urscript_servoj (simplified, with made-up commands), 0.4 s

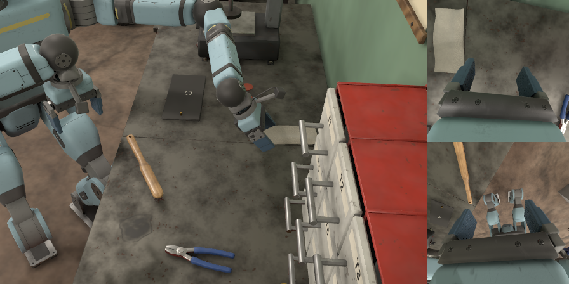R joints 105 16 -85 91 -76 99 -104, 556 -6 291, 0 0 -100, 0 -100 0, 94. L joints 91 44 -95 79 54 -79 -98, 783 423 134, 45 41 -79, 67 -74 0, 82. Torso joints 223. Camera 1359 -278 951, -55 48 -69, 65 76 1
right: servoj([1.8291, 0.2867, -1.4754, 1.5885, -1.3181, 1.7294, -1.8067])
right: rq_move(0)
left: servoj([1.5957, 0.7697, -1.6548, 1.3783, 0.9455, -1.3842, -1.7097])
left: rq_move(34)
set_torso([0.223])

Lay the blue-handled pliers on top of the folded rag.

right: servoj([1.8244, 0.3436, -1.4711, 1.6286, -1.3186, 1.7382, -1.8225])
left: servoj([1.5740, 0.5797, -1.6586, 1.2667, 0.9395, -1.3918, -1.6678])
